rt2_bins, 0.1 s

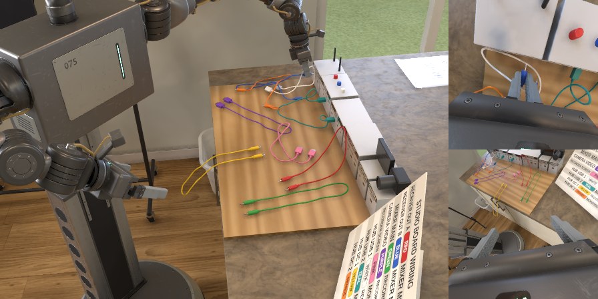R 432 -145 357, 4 75 -66, 100 -6 0, 110. L 245 837 99, 18 17 -97, 68 -73 0, 11. Base. Camera 1078 -603 1028, -52 59 -62, 77 63 -6

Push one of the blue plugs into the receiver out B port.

0 128 128 128 128 128 128 0 121 131 129 129 128 128 236 128 128 128
